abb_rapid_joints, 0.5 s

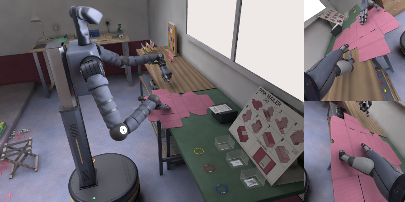R joints 13 35 -36 112 45 -60 -7, 432 -96 760, -4 10 -99, 65 76 5, 79, tips 83 60 91, 29 150 88, -1 158 95, -18 148 94, -39 124 84. L joints 49 32 -29 50 85 -86 -84, 608 290 817, 1 -11 -99, -16 98 -11, 0, tips 27 -83 87, 27 -143 97, 5 -40 64, -9 -38 58, -21 -38 54. Torso joints 682. Base. Camera 97 -1389 1601, 20 86 -47, 97 -25 -6
T_ROB_R: MoveAbsJ [12.5,34.5,-36.2,111.9,45.5,-60.2,-7.1], vmax, fine, tool0;
T_ROB_R: g_MoveTo 78.8;
T_ROB_R: Set_thumb [82.5,60.1,91.0];
T_ROB_R: Set_index [28.9,149.5,88.4];
T_ROB_R: Set_middle [-1.0,158.3,95.1];
T_ROB_R: Set_ring [-17.7,147.8,93.9];
T_ROB_R: Set_little [-38.9,124.2,84.0];
T_ROB_L: MoveAbsJ [48.7,32.4,-28.9,50.3,85.2,-85.7,-83.6], vmax, fine, tool0;
T_ROB_L: g_MoveTo 0.0;
T_ROB_L: Set_thumb [26.7,-83.4,87.3];
T_ROB_L: Set_index [26.9,-143.2,97.1];
T_ROB_L: Set_middle [5.2,-39.9,64.3];
T_ROB_L: Set_ring [-9.4,-37.9,58.4];
T_ROB_L: Set_little [-20.9,-37.7,54.4];
Set_torso [682.4];
Set_base [0.0,0.0,0.0];

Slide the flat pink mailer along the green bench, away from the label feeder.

T_ROB_R: MoveAbsJ [13.5,34.1,-37.2,110.7,46.1,-62.4,-7.1], vmax, fine, tool0;
T_ROB_R: g_MoveTo 58.6;
T_ROB_R: Set_thumb [82.9,59.7,91.1];
T_ROB_R: Set_index [26.9,144.3,96.0];
T_ROB_R: Set_middle [12.0,141.0,113.7];
T_ROB_R: Set_ring [-17.3,133.3,108.2];
T_ROB_R: Set_little [-39.2,123.9,84.5];
T_ROB_L: MoveAbsJ [48.9,32.2,-28.9,49.8,85.2,-85.8,-83.7], vmax, fine, tool0;
T_ROB_L: Set_thumb [26.9,-83.2,87.2];
T_ROB_L: Set_middle [5.2,-40.0,64.3];
T_ROB_L: Set_ring [-9.5,-37.9,58.5];
T_ROB_L: Set_little [-21.3,-38.1,54.9];
